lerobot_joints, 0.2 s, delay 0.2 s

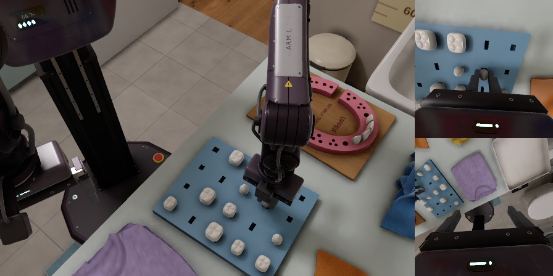R joints 133 22 -123 94 -74 39 155, 488 -133 332, 1 1 -100, 1 -100 -1, 110. L joints 86 40 -109 78 -68 2 65, 523 249 48, 0 0 -100, 90 45 0, 20. Torso joints 791. Base. Camera 788 -42 831, -50 27 -82, 49 87 -1
{"right_j1.pos": 133.3, "right_j2.pos": 21.7, "right_j3.pos": -122.6, "right_j4.pos": 93.7, "right_j5.pos": -74.3, "right_j6.pos": 38.7, "right_j7.pos": 155.3, "right_grip.pos": 100, "left_j1.pos": 85.6, "left_j2.pos": 40.3, "left_j3.pos": -109.5, "left_j4.pos": 77.5, "left_j5.pos": -67.5, "left_j6.pos": 2.2, "left_j7.pos": 64.5, "left_grip.pos": 18, "t1.pos": 791.5, "forward.pos": 0.0, "left.pos": 0.0, "turn_left.pos": 0.0}

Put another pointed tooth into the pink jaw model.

{"right_j1.pos": 133.6, "right_j2.pos": 21.6, "right_j3.pos": -122.5, "right_j4.pos": 93.5, "right_j5.pos": -74.6, "right_j6.pos": 39.0, "right_j7.pos": 155.1, "right_grip.pos": 100, "left_j1.pos": 94.3, "left_j2.pos": 43.8, "left_j3.pos": -113.2, "left_j4.pos": 82.6, "left_j5.pos": -70.1, "left_j6.pos": 6.7, "left_j7.pos": 62.3, "left_grip.pos": 0, "t1.pos": 788.6, "forward.pos": 0.0, "left.pos": -0.1, "turn_left.pos": 0.0}
